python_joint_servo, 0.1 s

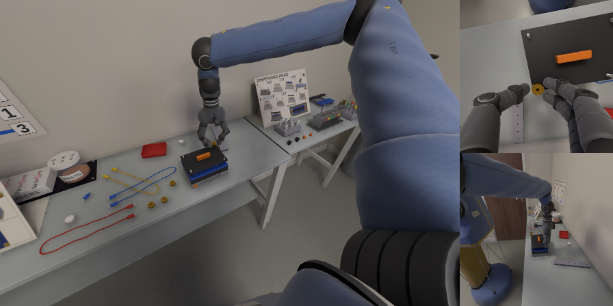R joints 118 39 -115 111 -76 17 77, 721 -212 123, 0 0 -100, 12 99 0, 24, tips 0 -24 177, 15 23 178, -15 23 178. Torso joints 618. Base. Camera 134 -39 592, 69 -29 -66, -39 -92 0
arm.servo_j([2.051, 0.677, -2.012, 1.939, -1.323, 0.291, 1.336])
arm.gripper.move(0.024)
arm.move_thumb(0.000, -0.024, 0.177)
arm.move_index(0.015, 0.023, 0.178)
arm.move_middle(-0.015, 0.023, 0.178)
torso.move(0.618)
base.move(0.000, 0.000, 0.000)

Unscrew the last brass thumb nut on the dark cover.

arm.servo_j([2.029, 0.686, -1.978, 1.939, -1.349, 0.284, 1.744])
